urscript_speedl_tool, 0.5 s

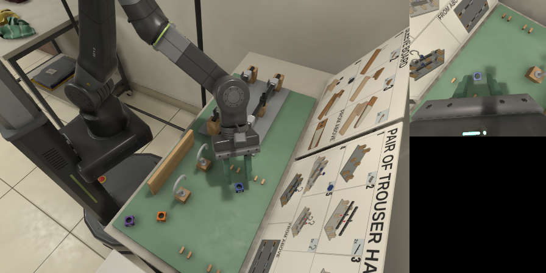R 62 571 315, 9 87 -49, -98 0 -18, 41. Base. Camera 630, -4 78 62, 100 5 0

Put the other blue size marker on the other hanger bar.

speedl(in_tool([-0.014, 0.000, 0.051, -0.01, 0.01, 0.00]), a=5)
rq_move(160)
set_base([0.000, 0.000, 0.000])
